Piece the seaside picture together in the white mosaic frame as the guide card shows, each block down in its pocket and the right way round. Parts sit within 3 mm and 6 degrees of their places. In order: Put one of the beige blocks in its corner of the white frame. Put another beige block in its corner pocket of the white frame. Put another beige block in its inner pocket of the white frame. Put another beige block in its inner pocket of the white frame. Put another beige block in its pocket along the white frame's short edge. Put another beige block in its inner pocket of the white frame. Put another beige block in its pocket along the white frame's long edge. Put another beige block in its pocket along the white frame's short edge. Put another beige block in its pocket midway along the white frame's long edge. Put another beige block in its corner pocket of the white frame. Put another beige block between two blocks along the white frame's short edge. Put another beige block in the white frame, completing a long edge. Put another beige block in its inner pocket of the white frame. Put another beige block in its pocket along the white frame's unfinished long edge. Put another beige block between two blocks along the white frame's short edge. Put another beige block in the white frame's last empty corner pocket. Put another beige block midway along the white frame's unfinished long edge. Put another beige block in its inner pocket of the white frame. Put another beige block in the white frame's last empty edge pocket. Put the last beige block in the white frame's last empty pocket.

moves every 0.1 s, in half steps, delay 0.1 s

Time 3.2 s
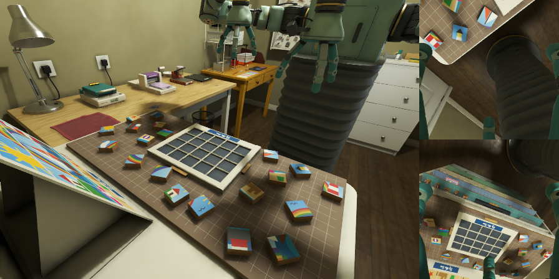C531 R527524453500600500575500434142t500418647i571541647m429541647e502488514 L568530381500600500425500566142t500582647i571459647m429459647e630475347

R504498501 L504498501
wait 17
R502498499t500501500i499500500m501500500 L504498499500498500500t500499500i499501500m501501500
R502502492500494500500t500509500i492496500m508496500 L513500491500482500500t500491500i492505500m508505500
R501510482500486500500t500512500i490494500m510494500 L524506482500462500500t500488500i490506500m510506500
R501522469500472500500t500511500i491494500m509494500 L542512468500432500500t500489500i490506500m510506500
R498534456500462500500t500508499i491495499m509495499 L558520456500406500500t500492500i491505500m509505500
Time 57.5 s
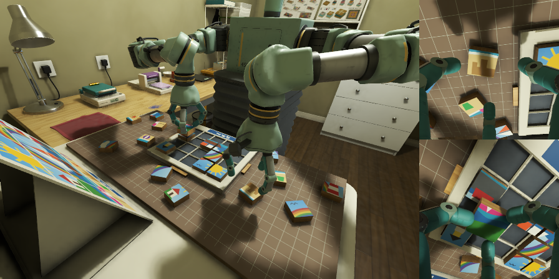C531 R487577390501600499585498448045t500472632i528514632m472514632e440528446 L531579336501600500402501518080t500548647i541476647m459476647e598506338

R657506416500508500500 L598508441500460500500
R655514416500506500500 L596512440500462500500
R637520427498506499500 L586516448500466500500
R610524442498504499500 L568520457500472500500
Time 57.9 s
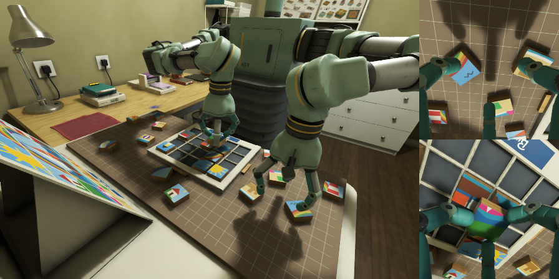C531 R513578376501600500583499444045t500472632i528514632m472514632e459529426 L547580326501600500400501497080t500548647i541476647m459476647e613508339

R571520464 L545516475500482500500
R534512483498502499500 L522508490
hold
R501498502
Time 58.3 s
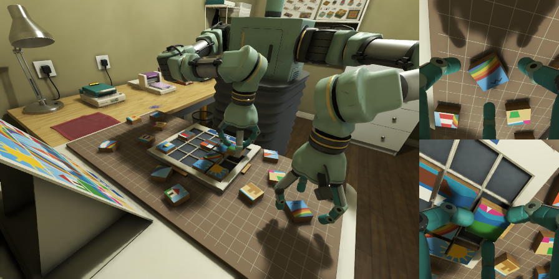C531 R524582369501600500582499443045t500472632i528514632m472514632e472531417 L555583322501600501401501487080t500548647i541476647m459476647e621510340

hold
hold
hold
hold
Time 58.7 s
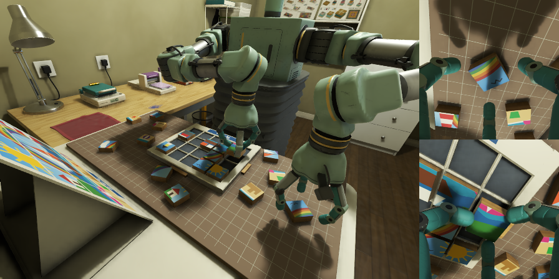C531 R525582369501600499582499443045t500472632i528514632m472514632e473531417 L555583321501600500401501486080t500548647i541476647m459476647e621510340

hold
R496498505 L497496503
hold
hold
hold
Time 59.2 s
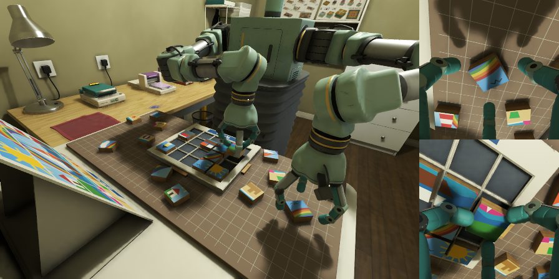C531 R524582370501600499582499443045t500472632i528514632m472514632e472531418 L555583322501600500401501486080t500548647i541476647m459476647e621510340

R501496502
Rt500504499i487496494m513496494
R501500502 L501502504t500494498i495503497m505503497
R501508502 L501518504499500498500t500489492i490506490m511506490
R501518502 L500532506t500488490i490506489m511506489
R501520502 L501534504499502498500t500489488i493504491m507504491
R499520502 L501526504t500496495i496502494m503502494
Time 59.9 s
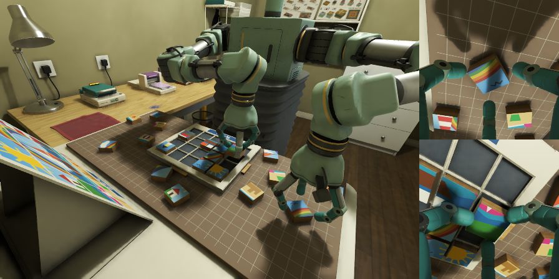C531 R525583370501600499582499443044t500472632i528514632m472514632e472532418 L555586322502600500401502486059t500538640i532481639m468482639e620511340

R499514502 Li497502496m502501496
R499510502 L499504504
Lt500499499
Lt500498498
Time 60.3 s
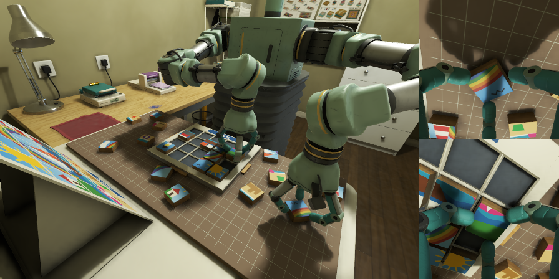C531 R525586370501600499582499443045t500472633i528514632m472514632e473534418 L555589322502600500401502487050t500534635i528484633m472484633e620513340

Lt500498501i497501499m503501499
Lt500498503i494503498m506503498
Lt500504504i500499500m501500500
Lt500500498i500499500
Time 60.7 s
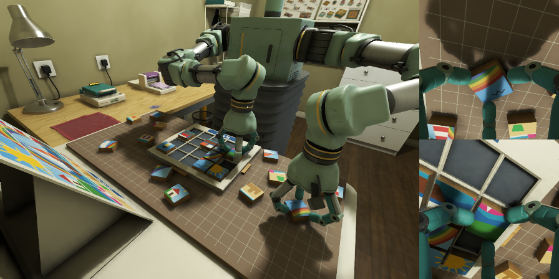C531 R524587369501600499582499443044t500472633i528514632m472514632e473535418 L555590322502600500401502487048t500532635i528485633m472484633e620513340

Ri489497495m511497495 Lt500498496
Rt500502499i495499498m505499498 Lt500488496
Rt500499500i501500500m499500500 Lt500498499i497501499m503501499
R501494502t500498500i502501502m498501502 Lt500498499i493504497m507504497
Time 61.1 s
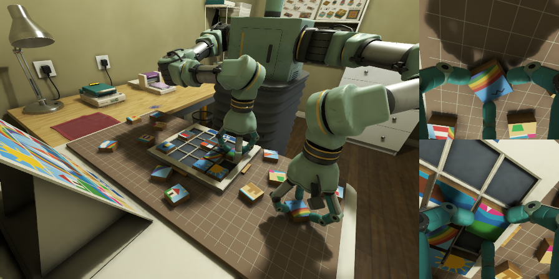C531 R524587370501600499582499443044t500472633i528514632m472514632e473534418 L555589322502600500401502487047t500530633i528484633m472484633e620513340

R501490502t500496500i503502504m497502504 Lt500498498i488507495m511506495
R499476504t500495503i505504508m495504508 Lt500495497i487507494m512506494
R496462505t500491510i510507512m492506511
R487462511500498500500t500484514i508506509m492506509 L501494502i488505494
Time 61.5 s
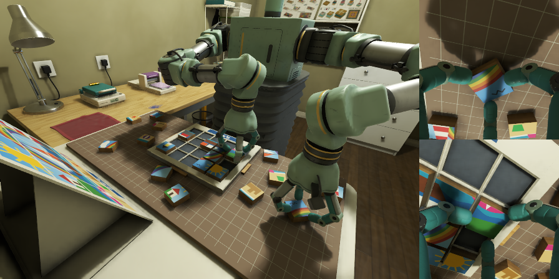C531 R525586369501600499582499443052t500468633i531516636m469516636e473534418 L555589322502600500401502487045t500528632i528486632m472486632e620513340

R473472521500496500500i508506507m492506507 L501490502
R449482539500492500500t500491505 L501472502
R428486556500490500500t500496501i502502501 L499450504500498500500
R410484568500488500500t500499500 L484440512500486500500
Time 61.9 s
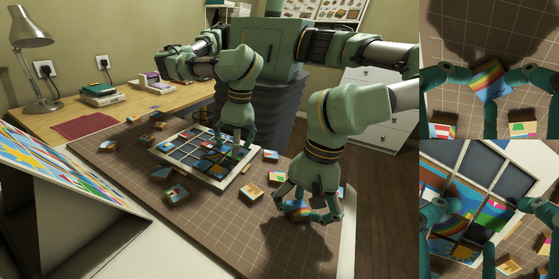C531 R521581372501600499583499444078t500453647i542523647m459523646e469531419 L555589322502600500401502487045t500528632i528486632m472486632e620513340

R404484574500486500500 L468442524500468500500
R401486576500484500500 L440456543500436500500
R402490574500484500500 L414468559500408500500
R402492574500486500500 L394476572500388500500
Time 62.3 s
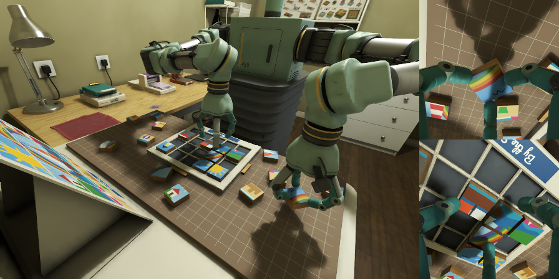C531 R506579382501600499587498451080t500452647i542524646m459524647e454529430 L551580324502600500404502473045t500528632i528486632m472486632e618509339

R402494574502486501500 L386482578500378500500
R401496576502486501500 L384486579500376500500
R401498576502484501500 L384490579500374500500
R402500574500484500500 L384494579500374500500
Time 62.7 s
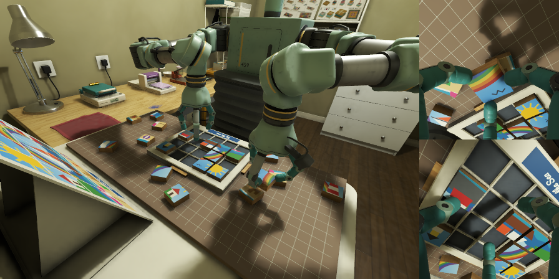C531 R490578394501600499591498458080t500452647i542524646m459524647e441527444 L533577335501600501438502421045t500528632i528486632m472486632e603511338

R402502574500486500500 L384498579500374500500i487504494m513504494
R402504574500486500500 L384502579499374502500
R402508574500486500500 L384506579499374502500
R402510574500486500500 L386510579499374502500
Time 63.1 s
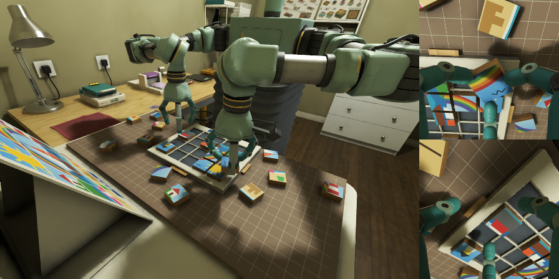C531 R476579404501600499594498465080t500452647i542524646m459524647e431526461 L517577346501600502495502400045t500528632i528486632m472486632e584516339

R404512572500486500500 L386512579500376500500
R417516564502486501500 L401516569500392500500
R436518550 L421520556499412502500
R460516532502494501500 L453516534499444502500
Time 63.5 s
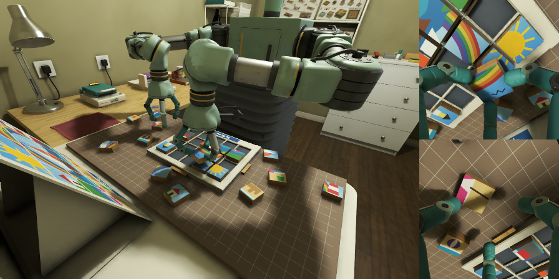C531 R459581416502600499596498473080t500452647i542524646m459524647e425525479 L496579359500600501565501424045t500528632i528486632m472486632e565523345

L479510517
R496502505
Lt500496499
hold
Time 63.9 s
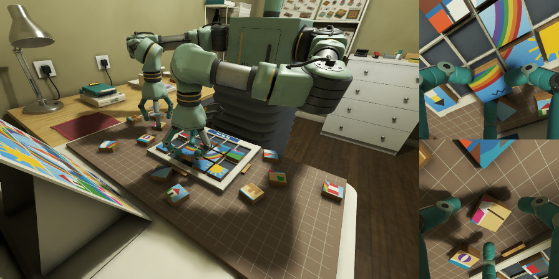C531 R453583420502600500597498476080t500452647i542524646m459524647e424525485 L489581364499600501582501442045t500528632i528486632m472486632e559527348

Li487503494
Lt500496498
hold
R504496499 L504496499
R505496497 L506496500500498500500
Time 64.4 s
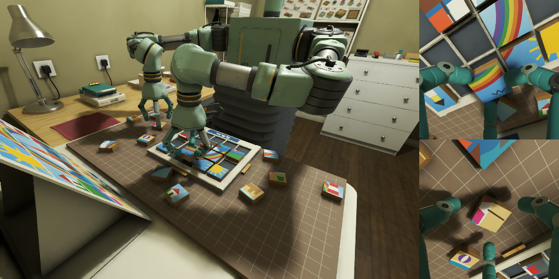C531 R453583420502600500597498476080t500452647i542524646m459524647e424525485 L489581364499600501582502442045t500528633i528486632m472486632e559527348

hold
L504498499
hold
hold
R504514499498498501500t500507497i494497497m506497497 L502508501500502500500
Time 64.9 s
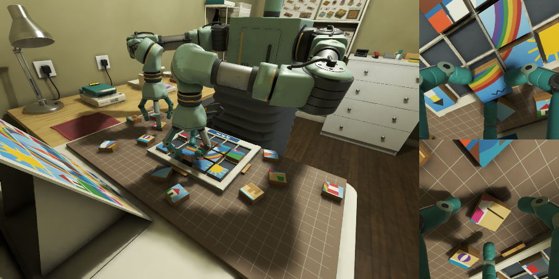C531 R453583420502600500597498476080t500452647i542524646m459524647e425525484 L489581363499600501582502443045t500528633i528486632m472486632e559527348

R504530499t500511492i489494491m510494491 L501518502500504500500i486503494
R506536500t500512490i490494490m510494490 L501524502
R504528499t500510488i494497493m507496491 L501522502
R502516501t500503495i496498494m504498494 L502516501m514504494
